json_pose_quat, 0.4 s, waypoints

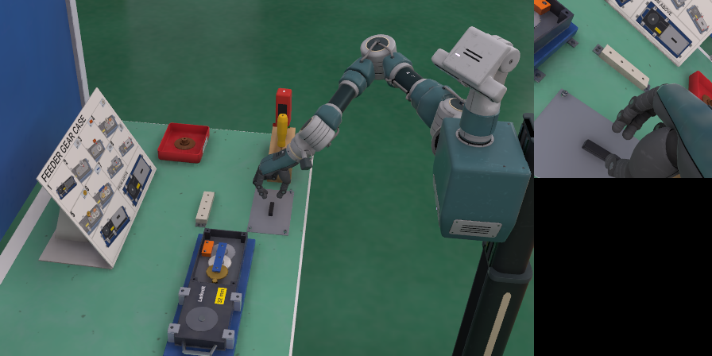R 498 -183 64, 1 0 -100, 100 -1 1, 24, tips 15 27 124, 24 66 125, 6 66 125, -10 40 66, -22 39 60. Base. Camera 400 1291 1236, 6 -79 -60, -99 -10 3
{"arm": {"position": [0.498, -0.183, 0.064], "rotation": [0.002, 0.710, 0.704, 0.004], "gripper": 0.024, "thumb": [0.015, 0.027, 0.124], "index": [0.024, 0.066, 0.125], "middle": [0.006, 0.066, 0.125], "ring": [-0.010, 0.040, 0.066], "little": [-0.022, 0.039, 0.060]}, "base": [0.000, 0.000, 0.000]}

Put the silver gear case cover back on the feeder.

{"arm": {"position": [0.498, -0.183, 0.050], "rotation": [0.002, 0.711, 0.703, 0.003], "index": [0.024, 0.066, 0.126], "ring": [-0.010, 0.041, 0.066], "little": [-0.021, 0.039, 0.059]}}
